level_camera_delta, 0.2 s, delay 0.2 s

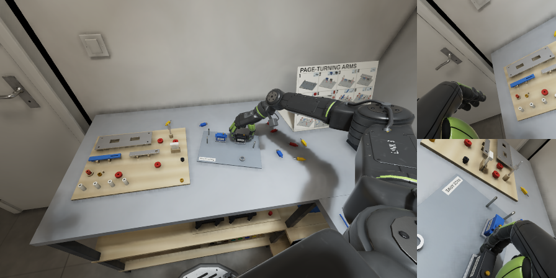R 149 536 535, 1 100 2, -99 1 15, 44, tips 15 17 124, 24 78 126, 7 75 125, -10 43 56, -22 42 51. L -390 204 141, 0 100 0, 39 0 -92, 96, tips 15 12 123, 21 -106 124, 4 -106 125, -13 -107 122, -28 -104 102. Base. Head -23 46. Camera 579, 0 72 70, 100 0 0

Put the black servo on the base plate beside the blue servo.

R501501498500500500485t501511498i499493499m500496499r500500500l500500500 L500500500 B500500500
